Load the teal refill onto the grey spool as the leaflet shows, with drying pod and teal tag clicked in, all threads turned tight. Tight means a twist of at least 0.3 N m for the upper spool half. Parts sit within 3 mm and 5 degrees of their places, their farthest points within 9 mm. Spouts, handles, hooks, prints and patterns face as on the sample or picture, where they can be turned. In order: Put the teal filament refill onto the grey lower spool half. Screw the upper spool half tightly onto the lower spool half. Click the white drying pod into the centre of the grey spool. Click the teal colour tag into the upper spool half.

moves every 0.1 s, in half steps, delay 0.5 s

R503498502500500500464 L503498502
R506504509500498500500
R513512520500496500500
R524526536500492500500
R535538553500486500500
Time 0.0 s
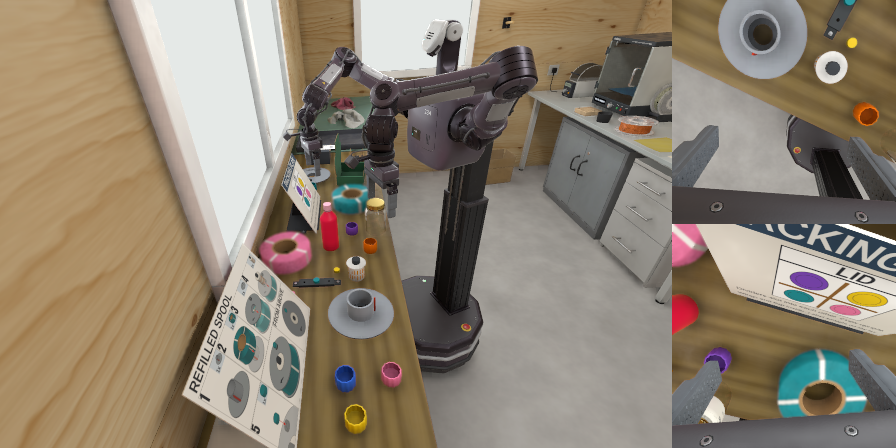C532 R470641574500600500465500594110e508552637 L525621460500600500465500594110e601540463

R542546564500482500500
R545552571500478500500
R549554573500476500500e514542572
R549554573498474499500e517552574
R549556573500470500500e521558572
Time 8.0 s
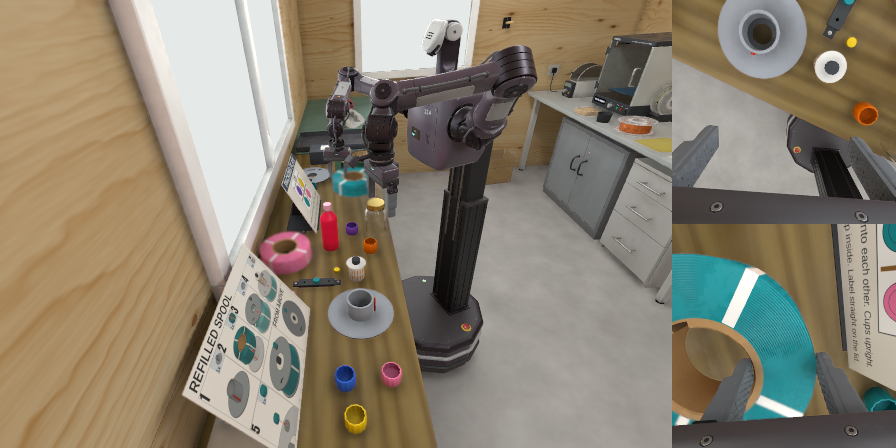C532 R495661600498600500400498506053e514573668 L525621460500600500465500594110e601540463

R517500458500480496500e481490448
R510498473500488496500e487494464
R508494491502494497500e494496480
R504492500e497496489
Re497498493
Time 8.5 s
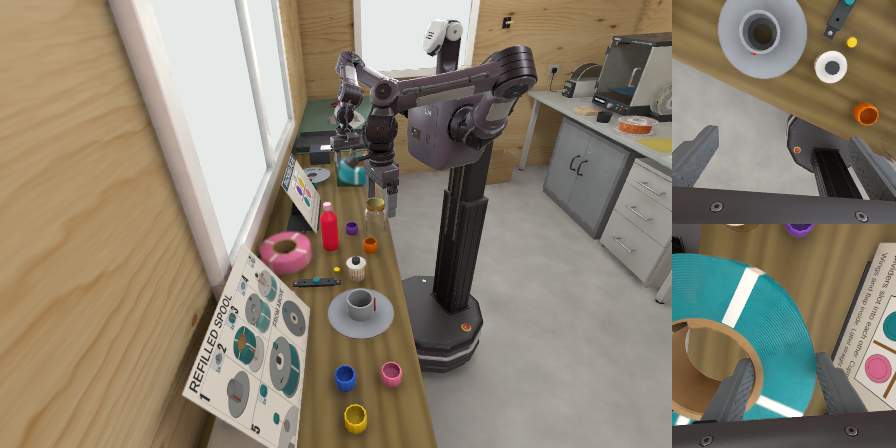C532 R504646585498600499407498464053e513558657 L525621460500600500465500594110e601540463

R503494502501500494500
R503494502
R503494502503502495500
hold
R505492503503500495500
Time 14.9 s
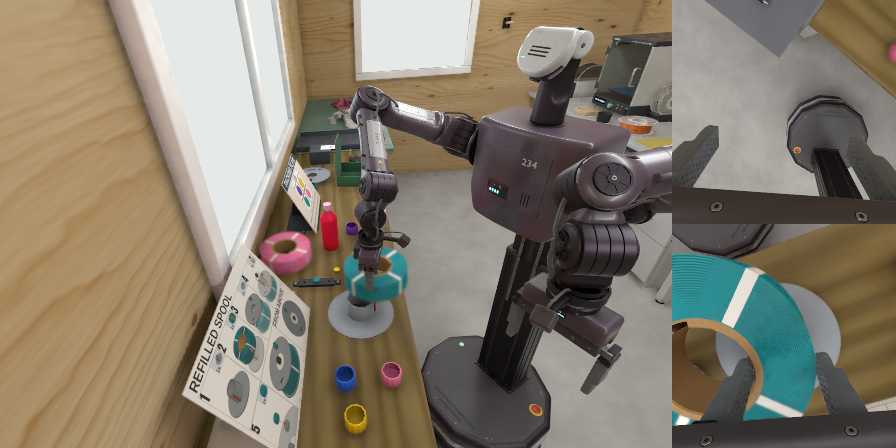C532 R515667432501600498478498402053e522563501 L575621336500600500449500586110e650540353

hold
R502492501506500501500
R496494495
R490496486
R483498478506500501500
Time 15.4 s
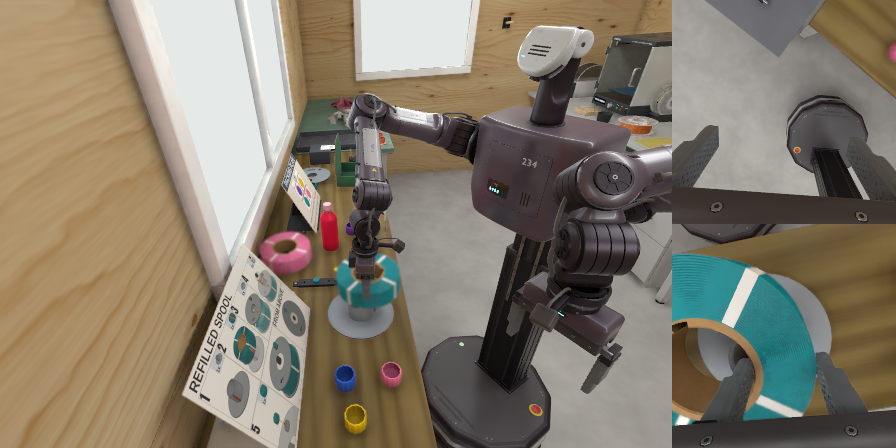C532 R512670430501600498488498401053e521567498 L576621336500600500449500586110e650540352

R479500473505500503500
R481500474
R484500480
R492502490506500501500
R498506499
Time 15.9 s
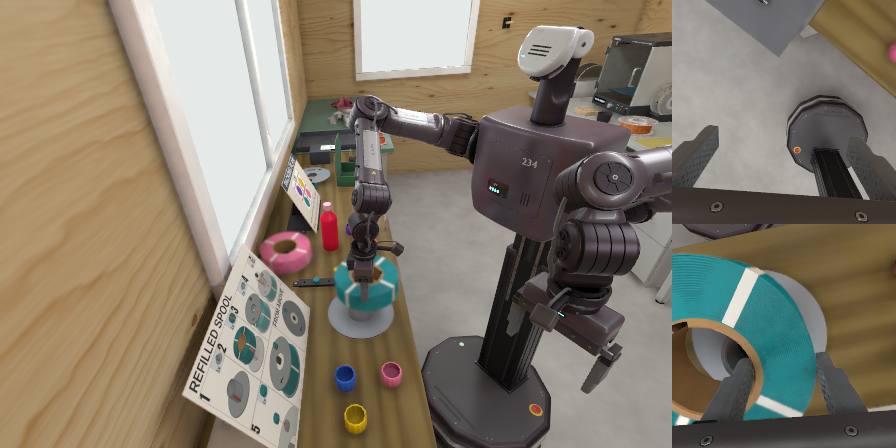C532 R510671428500600499488499401053e521568496 L576621336500600500449500586110e650540352

R501508503e503506488
R501510506e501508491
R503518507e500512488
R502524504e501514484
R502530504e501520479
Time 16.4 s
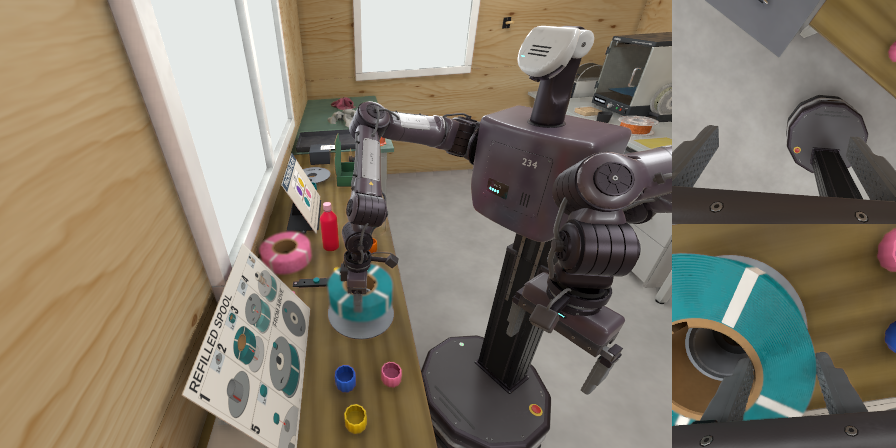C532 R505673421498600500488500401053e522570488 L575621336500600500449500586110e650540352

R502528504
R502522504
R501514506e497526493
R503504507e498520496
Re501504494
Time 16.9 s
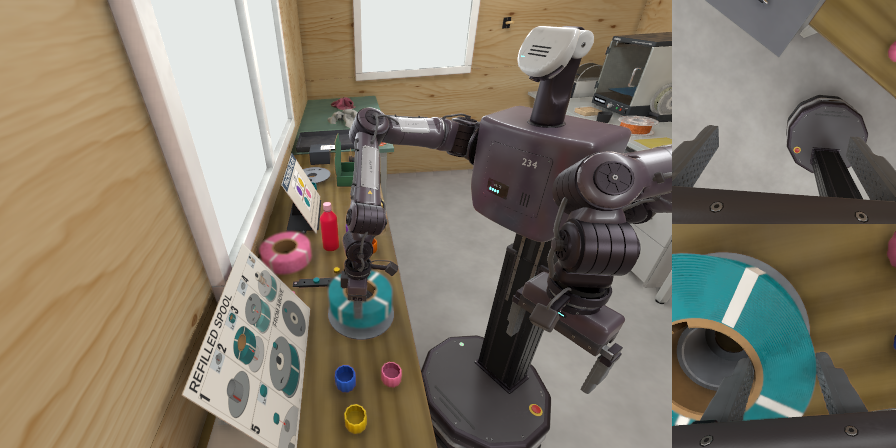C532 R505680421498600500488499401053e521574486 L576621336500600500449500586110e650540352

hold
hold
R502494504504500500507
hold
hold
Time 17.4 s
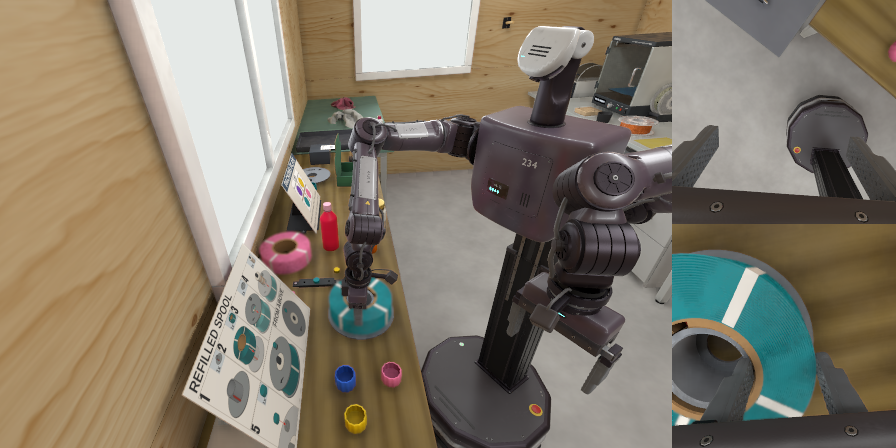C532 R505687421498600500488500401053e520580486 L576621336500600500449500586110e650540352

hold
R502500504498500499512
hold
hold
hold
hold
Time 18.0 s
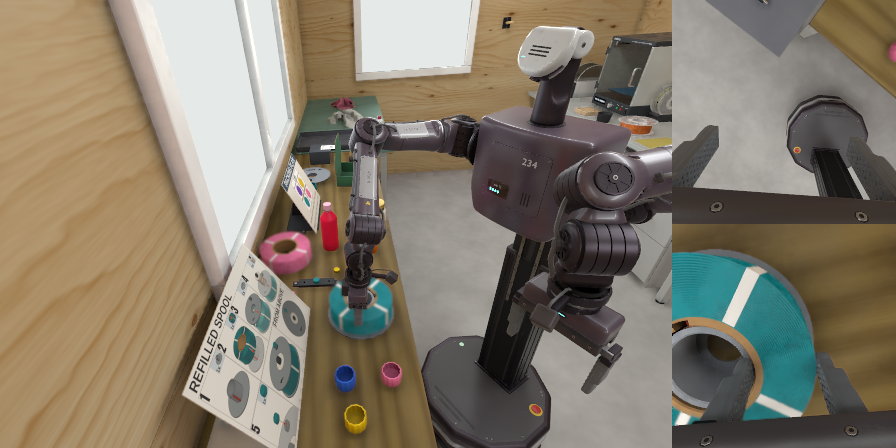C532 R505687421498600500488500401054e520580485 L576621336500600500449500586110e650540353

hold
hold
hold
hold
R501498503
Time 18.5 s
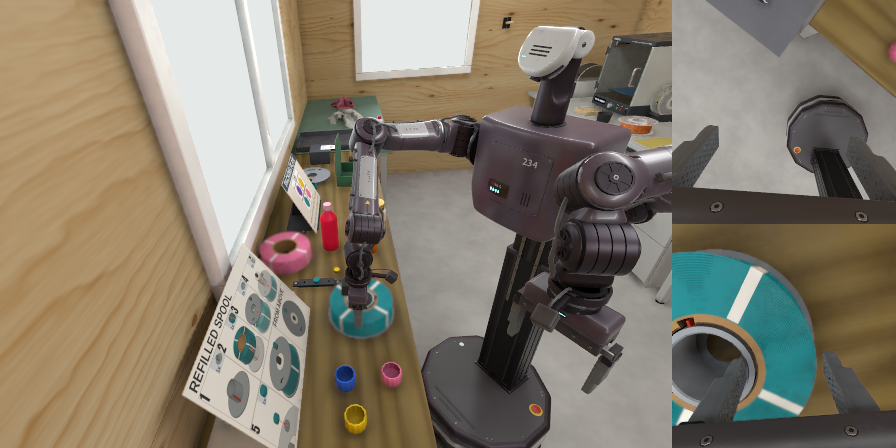C532 R505687421498600499488499401066e520580486 L576621336500600500449500586110e650540352

R501496503
hold
R501498503
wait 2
R501482503
R501462503500500500526e505476496
R501440503500498500500
R503422502
R501410503500498500500
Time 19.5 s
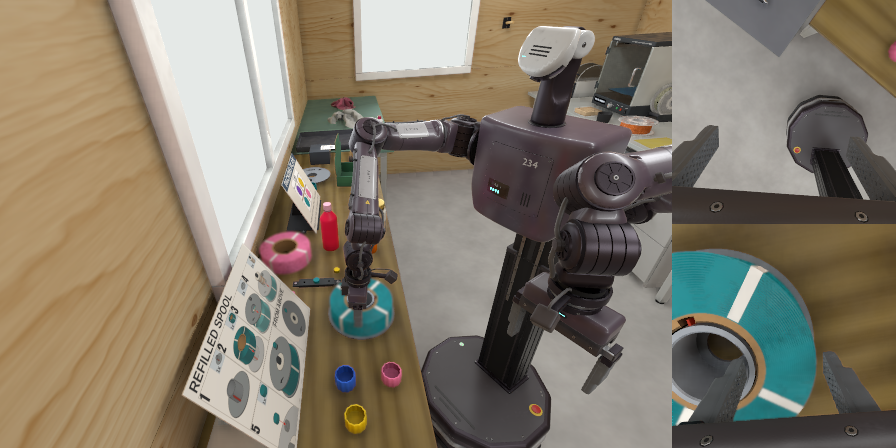C532 R505686421498600500488499401066e520580486 L576621336500600500449500586110e650540352

R499402502500496500500
R498400503
R496398502501498498500
R493398503501496498500e524446496
R492402502e534436491
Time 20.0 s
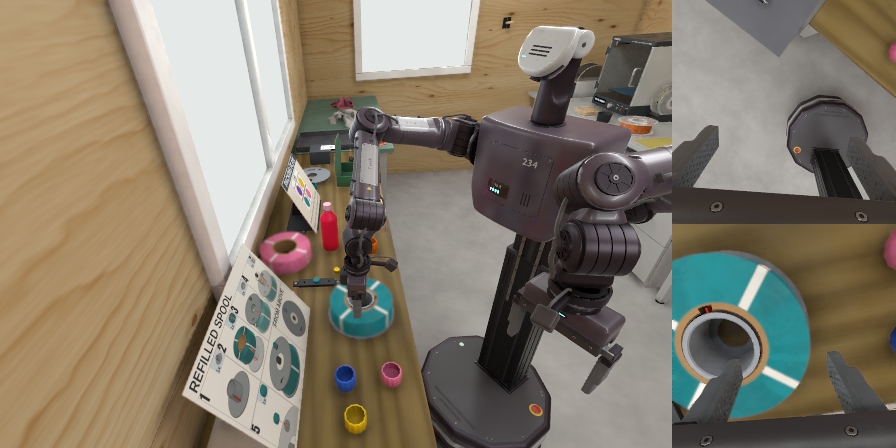C532 R505674421498600500489500401080e521572488 L576621336500600500449500586110e650540352

R486408503500498500500e535444486
R482420503500498500500e532456482
R479446503e525468478
R479472503e515484479
R488488504
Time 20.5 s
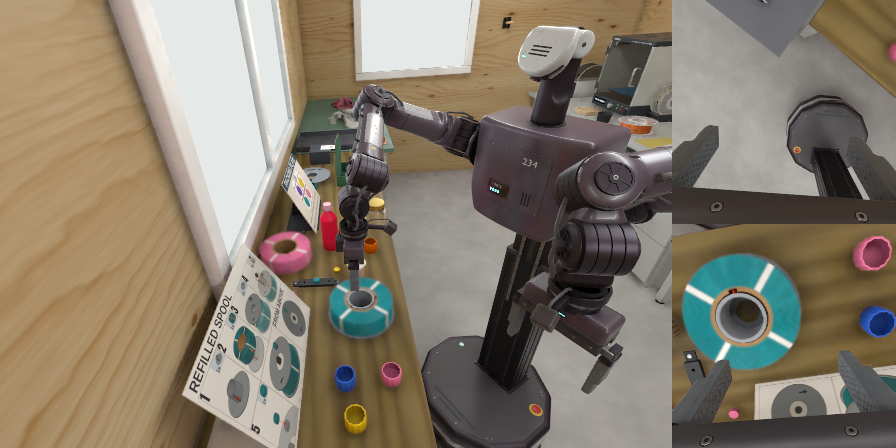C532 R504646421499600500492500400092e525558492 L576621336500600500449500586110e649540352

hold
R502500504
hold
hold
hold
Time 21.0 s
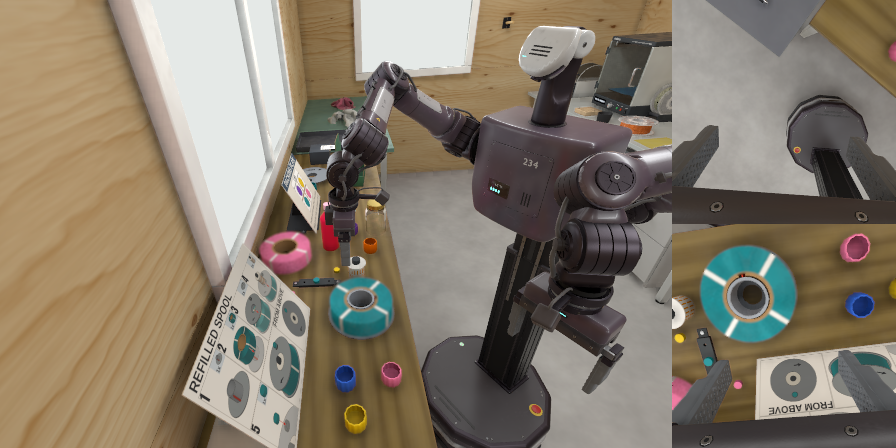C532 R499629421499600500494500400092e533547489 L576621336500600500449500586110e649540353

hold
R501502503
hold
hold
R502498504
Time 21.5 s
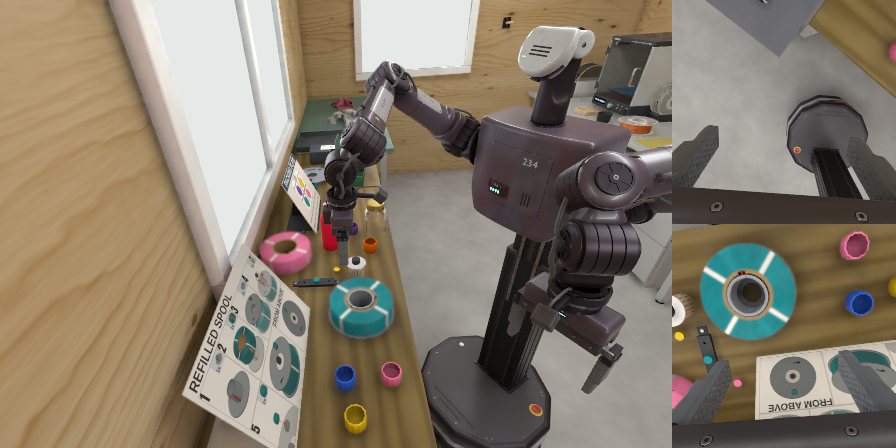C532 R498628421499600500494500400092e533546489 L576621336500600500449500586110e650540353

hold
B500499499
B501494496
B502487490
B503481485
B503475480
B504468476
R501498506500498500500 B504462472
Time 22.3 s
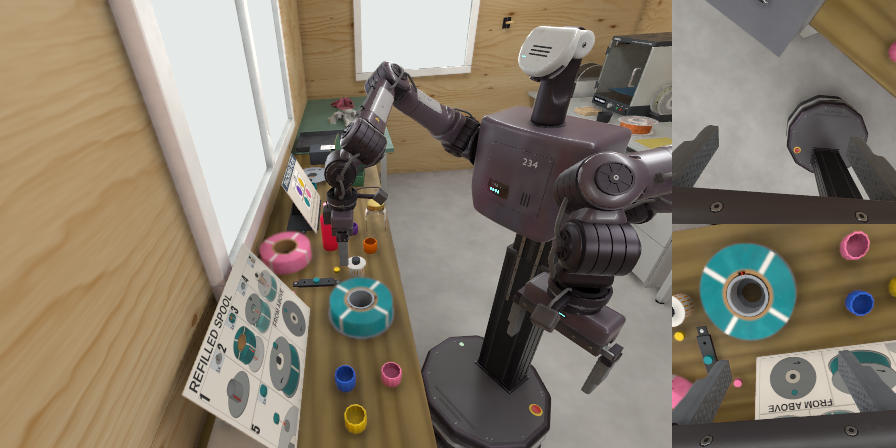C532 R498628421499600500494500400092e533547489 L576621336500600500449500586110e649540353

B505457468
B505453464
B505449460
B506445457
B506441454
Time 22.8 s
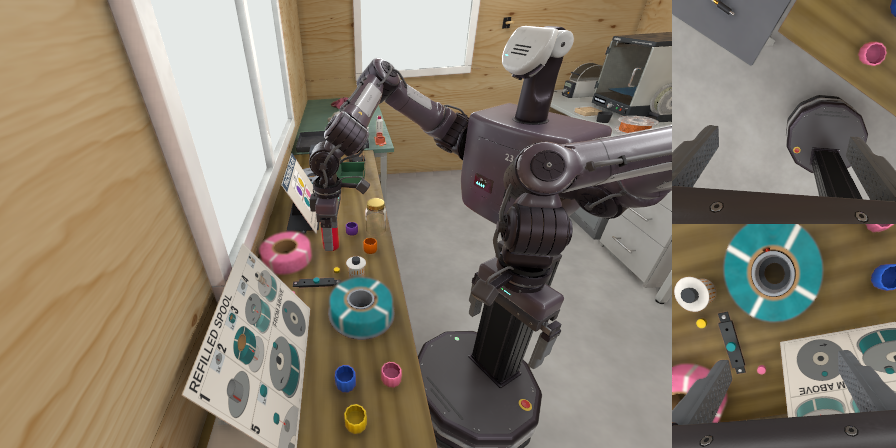C532 R488629440499600500487500401092e528547506 L560621350500600500455500589110e635540362

B506437452
R504500505 B506435450
B507434449
B507433448
B506432448
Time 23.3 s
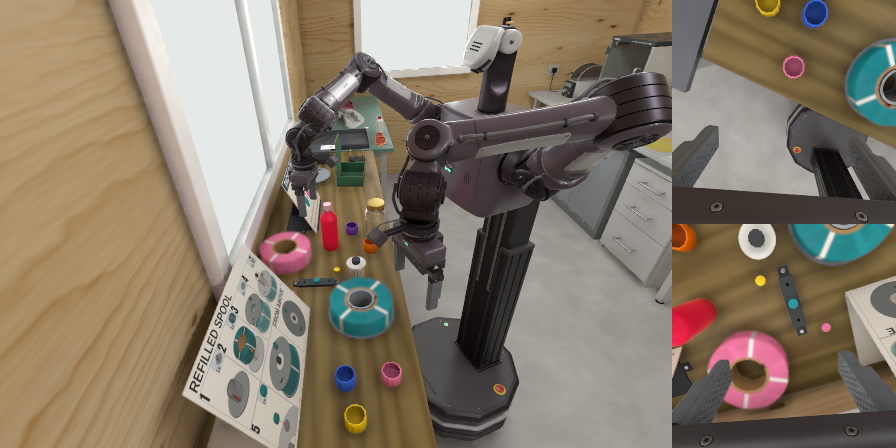C532 R471628483499600501474500403092e519546543 L529621384500600500468500595110e604540385

B506432448
B506433449
B507435450
B506437451
B506439453
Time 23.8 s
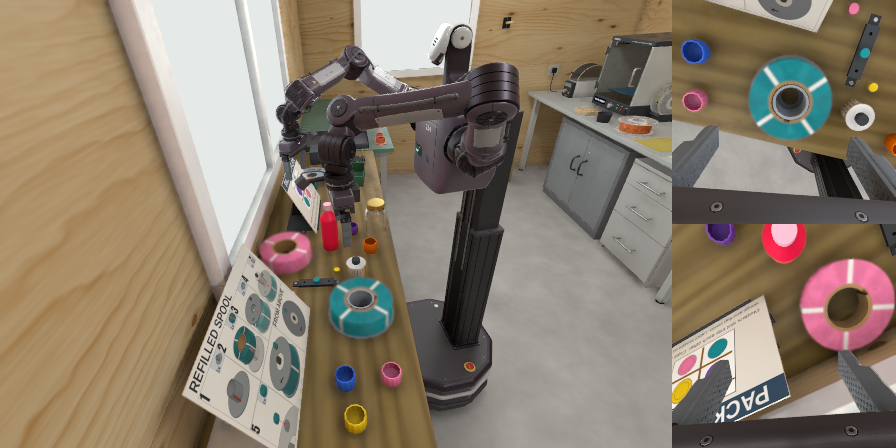C532 R457628546499600501456500410092e516546595 L495621437500600500487500599110e569540423

B506442456
B506446459
B505451462
B505456465
B505460469
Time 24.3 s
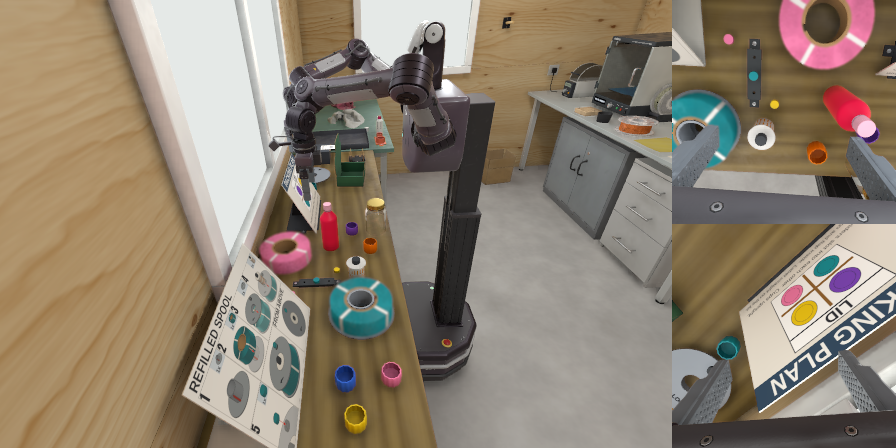C532 R457628611499600501439500421092e524546647 L472621497500600500507500600110e542540468

B504465474
B503472478
B503478483
B502484488
B501490493
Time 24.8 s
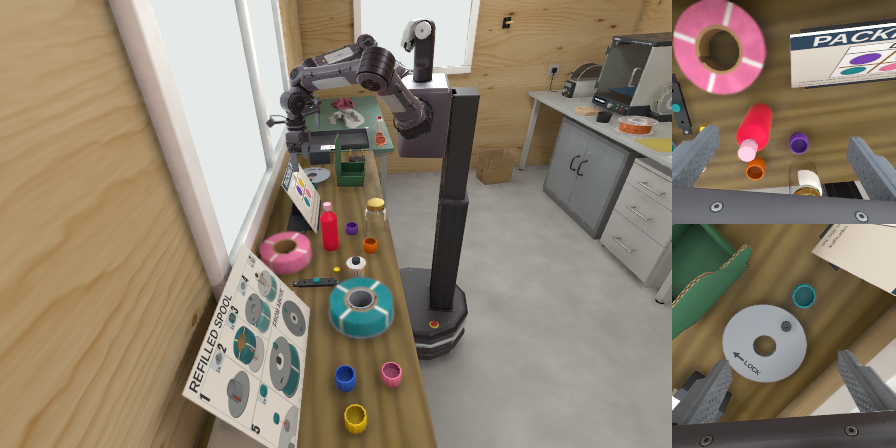C532 R465629662499600501427500432092e537546686 L462621547500600500522500597110e527540507

hold
hold
hold
hold
hold
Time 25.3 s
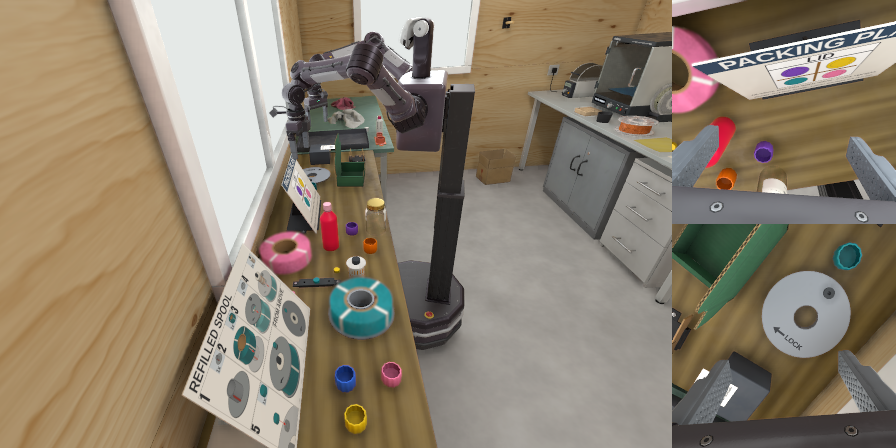C532 R473629687499600501422500437092e546546705 L461621572500600500530500595110e522540527

hold
R503514507
R501532506500498500500
R499556509500494500500
R497576512500494500500
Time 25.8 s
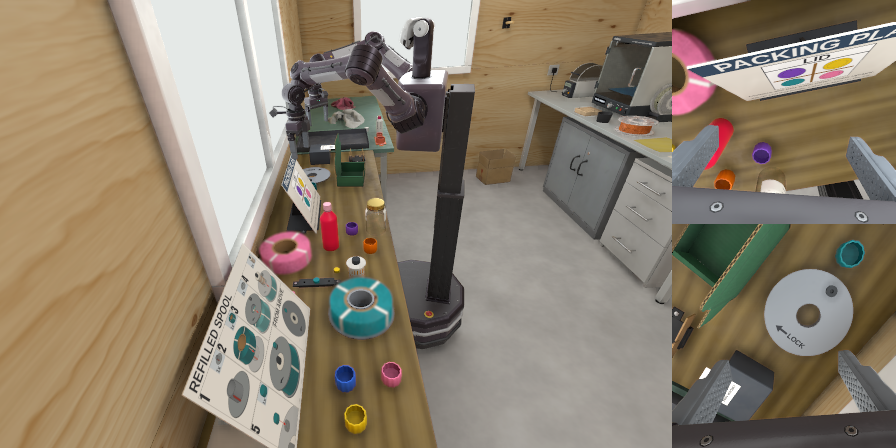C532 R473628687499600501422500438092e547547706 L460621572500600500530500595110e522540529

R495588516499494502500
R496594518499492502500e475558517
R496596518500492500500e471566512
R495596516500492500500e473576514
R495596516499492502500
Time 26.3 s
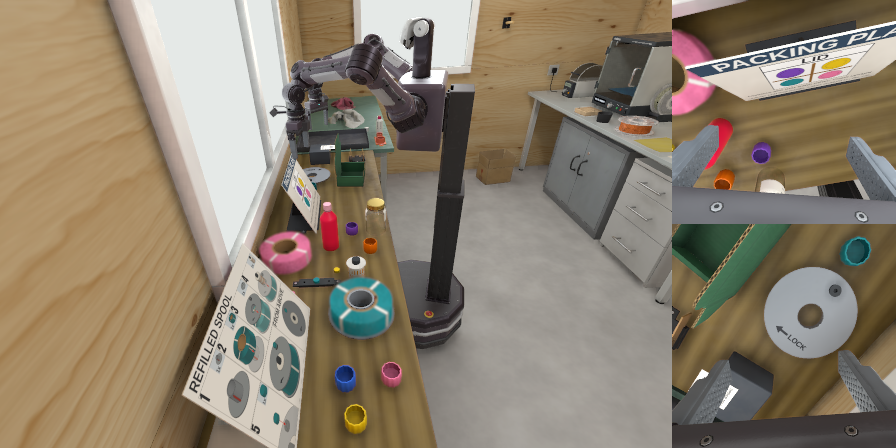C532 R472636688500600501423500436092e545550708 L461621573500600500530500595110e522540529

R497596517499494502500e478574505
R498588515500494500500e481570500
R499580513500494500500e482556491
R499558509
R500534504499498502500
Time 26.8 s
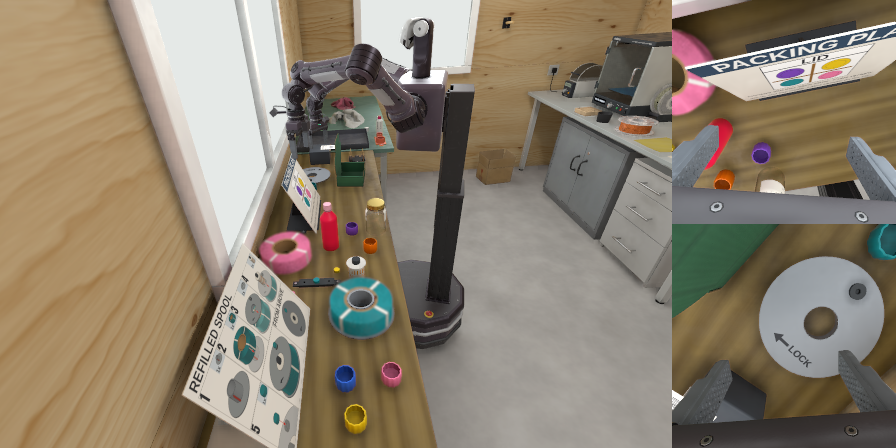C532 R470662693500600501428500431092e538566713 L460621573500600500530500595110e522540529

R502514501
hold
hold
hold
hold
